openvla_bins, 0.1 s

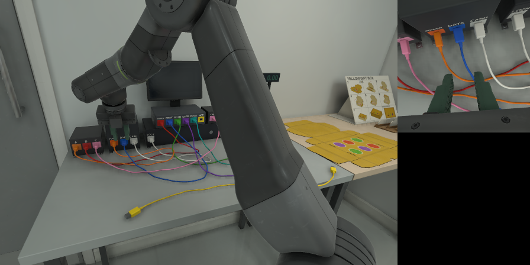R -271 13 707, -12 73 68, 97 -5 22, 28. Base. Camera 1195, 3 -92 -39

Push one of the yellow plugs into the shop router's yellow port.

147 127 127 127 132 129 65 128 128 128
